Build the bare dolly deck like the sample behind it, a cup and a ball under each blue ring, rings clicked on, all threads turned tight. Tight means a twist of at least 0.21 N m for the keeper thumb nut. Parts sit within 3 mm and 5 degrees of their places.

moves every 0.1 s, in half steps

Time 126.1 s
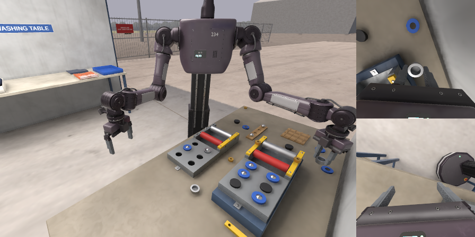C528 R436616403500600500542500591110e470582484 L655625390500600499521499402039e613577469

L401428542502524501500e458530546
L387454550502528501500e449530553
L384478553502532501500
L383492550502534501500
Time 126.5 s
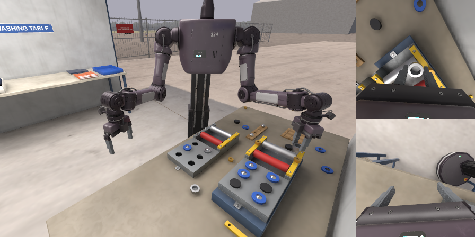C528 R436616403500600500542500591110e470582484 L631617400500600500499500400039e603583481

L383498550500536500500
L383502550500540500500
L383502550501542503500
L385500551501544503500
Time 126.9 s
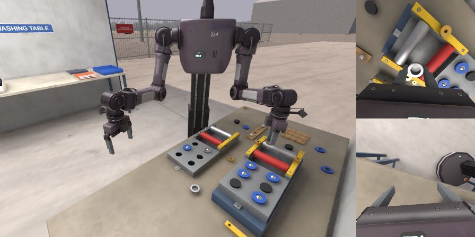C528 R436616403500600500542500591110e470582484 L605617410500600500470500405039e595586495

L386500549500546500500
L383504550500548500500e480498546
L385508551502550501500
L386518549501552503500
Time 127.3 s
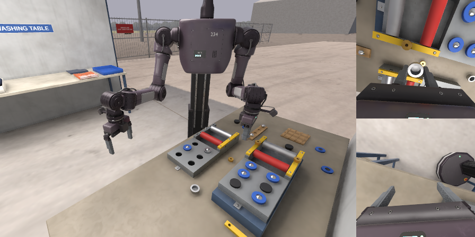C528 R436616403500600500542500591110e470582484 L580618421501600500438501422039e591586507

L384528548499554502500
L384540548499556502500
L385550551502556501500
L385554551502554501500
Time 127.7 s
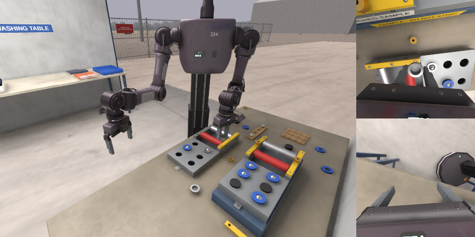C528 R436616403500600500542500591110e470582484 L555627431501600500411501454039e594586511

L387552550499552502500
L395546546499548502500
L406538542499542502500
L422530533499534502500
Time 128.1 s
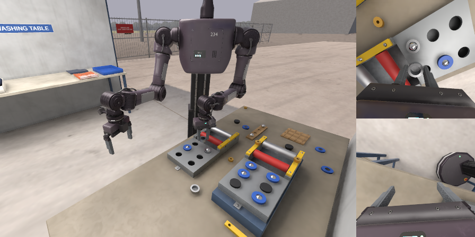C528 R435616403500600500542500591110e470582484 L532636441500600500401500486039e595586506

L440524526502526501500
L461516517502518501500
L478510511499510502500
L491504507
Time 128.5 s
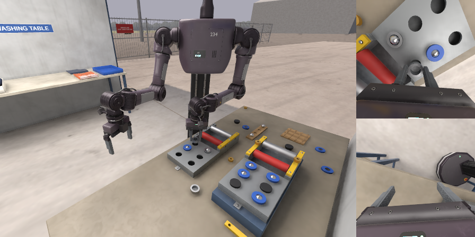C528 R435616403500600500542500591110e470582484 L524639444500600500400500497039e593586502

hold
hold
hold
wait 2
L504500501
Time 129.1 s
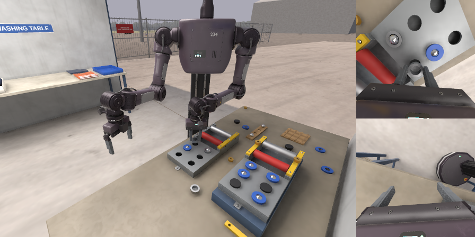C528 R436616403500600500542500591110e470582484 L524640444500600500400500497039e593586502

L506500500
hold
hold
hold
L501508503
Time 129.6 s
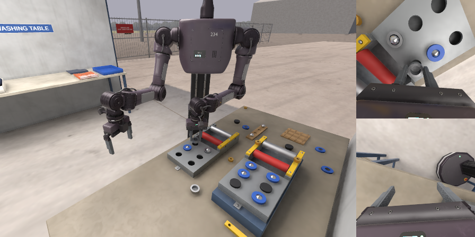C528 R436616403500600500542500591110e470582484 L525640444500600500400500497039e593586502

L501516503
L502522501
L502524501
L501518503
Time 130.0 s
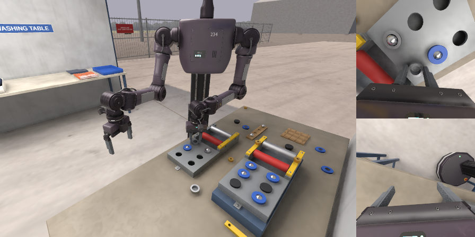C528 R436616403500600500542500591110e470582484 L525645444500600500400500497039e594586500

L501510503
hold
hold
L502500501500500500512
hold
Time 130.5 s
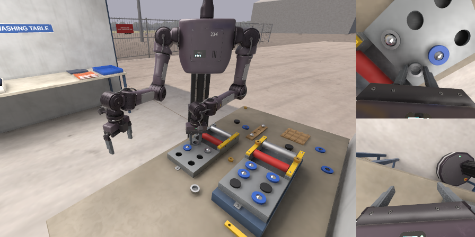C528 R436616403500600500542500591110e470582484 L525646444500600500400500497039e594586500

hold
hold
hold
hold
L501496503
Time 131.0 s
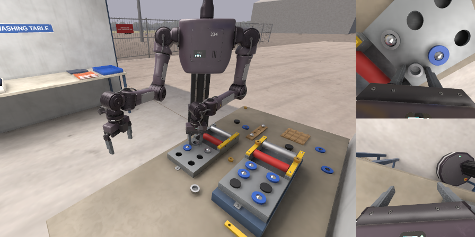C528 R436616403500600500542500591110e470582484 L525646444500600500400500497051e594586500

L506482502
L511462500500498500509
L531434493500490500500
L555414487500482500500
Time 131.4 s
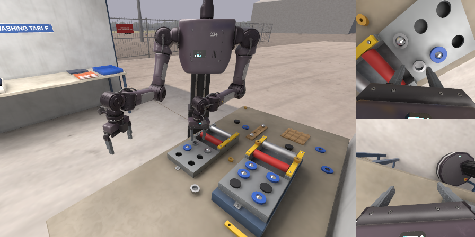C528 R435616403500600500542500591110e470582484 L529635442500600500400500492060e594586503

L585412480500474500500e489496545
L608424472500464500500
L620448468501458498500
L623472467501454498500
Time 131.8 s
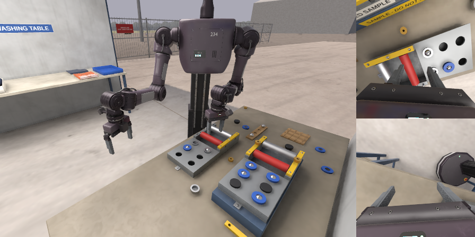C528 R436616403500600500542500591110e470582484 L552621436500600500406500465060e592585513

L623488467501450498500
L625496468500448500500
L625500468498450499500
L623500467499448497500e490502487
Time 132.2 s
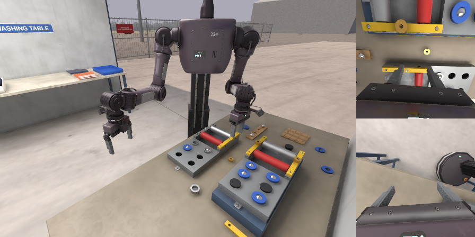C528 R436616403500600500542500591110e470582484 L579620429500600500426500433060e592584516

L624500465501448498500
L624500465500450500500
L624500465498452499500
L623500467499454497500
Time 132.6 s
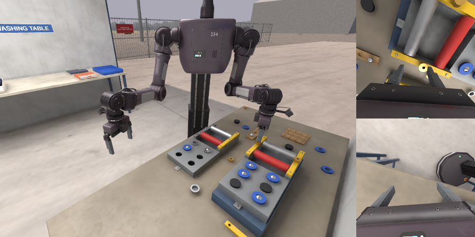C528 R436616403500600500542500591110e470582484 L605620421499600500456500410060e590585509

L623500467499458497500
L624500465500460500500
L624500465500464500500
L624500465499466497500
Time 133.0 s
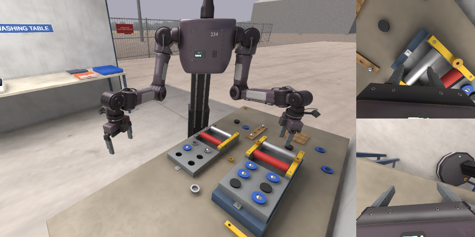C528 R436616403500600500542500591110e470582484 L632620414499600501483501401060e595586496

L624510465499468497500
L623526467498470499500
L623550467498474499500
L621570467499476497500
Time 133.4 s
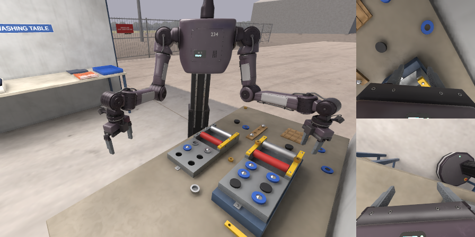C528 R436616403500600500542500591110e470582484 L658629407499600500505500400060e606583483

L611580469499478497500
L600580471498482499500
L582568477498486499500
L565552483499490497500
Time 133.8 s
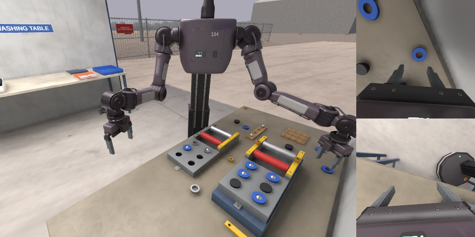C528 R436616403500600500542500591110e470582484 L679645401499600500517501402060e620575470

L543536489499494497500
L526520495
hold
hold
